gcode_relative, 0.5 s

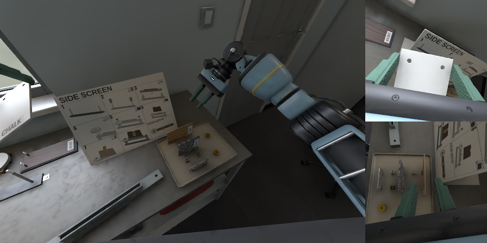R 603 -92 219, -19 62 -76, 81 53 23, 32. L 497 398 367, 63 -2 -78, 44 -81 38, 90. Base. Head -4 47. Camera 181 -6 559, 68 -5 -73, -7 -100 0

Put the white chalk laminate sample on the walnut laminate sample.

T1 G91 G1 X10.7 Y-7.0 Z-72.2 A-8.0 B10.1 C-9.0 S31.7
T2 G91 G1 X12.9 Y94.8 Z-81.6 A1.0 B5.1 C24.1 S76.5
